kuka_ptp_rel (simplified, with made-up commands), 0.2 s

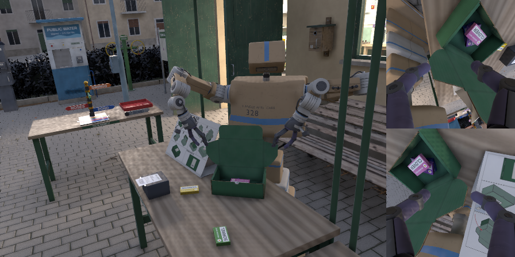R joints 131 37 -132 87 -56 53 -92, 421 -255 257, -13 42 -90, -55 -78 -29, 62, tips 0 -39 146, 0 39 147. L joints 118 39 -100 113 -57 26 -48, 377 118 259, 1 -49 -87, 73 -59 34, 62, tips 0 39 146, 0 -39 147. Torso joints 442. Base. Camera 1660 247 800, -87 -38 -33, -37 92 -8

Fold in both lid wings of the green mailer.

R: PTP_REL {A1 -2.54, A2 4.91, A3 7.96, A4 8.95, A5 -3.11, A6 -6.52, A7 4.81}
R: GRIP(61.8)
L: PTP_REL {A1 -1.04, A2 -1.19, A3 1.69, A4 6.48, A5 1.53, A6 -4.40, A7 6.97}
L: GRIP(62.0)
SET_torso({t1 1.0})
